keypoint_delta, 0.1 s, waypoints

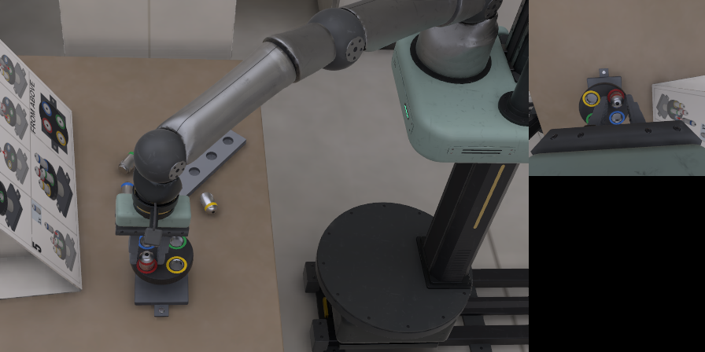R -80 1172 823, -9 99 -8, -99 -10 -12, 33. Camera 1273, 7 76 65, 100 -9 0

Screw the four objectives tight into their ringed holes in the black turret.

R501501500472500539526498459
